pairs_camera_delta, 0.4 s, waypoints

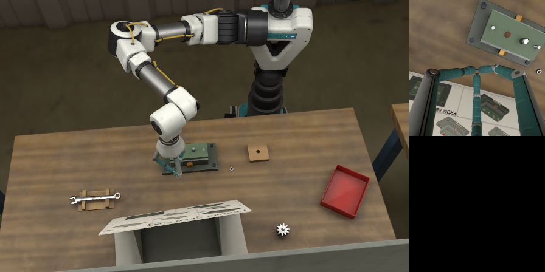R -100 113 1494, 2 53 85, 100 5 -5, 8, tips 0 -9 199, 9 6 199, -9 5 199. Base. Camera 1423, -2 -53 -85

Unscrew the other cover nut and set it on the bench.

position x=+2 y=+49 z=+38 rotation rx=+0.3 ry=+15.8 rz=+25.5 grip=-8 thumb thumb_x=+0 thumb_y=+12 thumb_z=-4 index index_x=-17 index_y=-9 index_z=-7 middle middle_x=+17 middle_y=-11 middle_z=-8
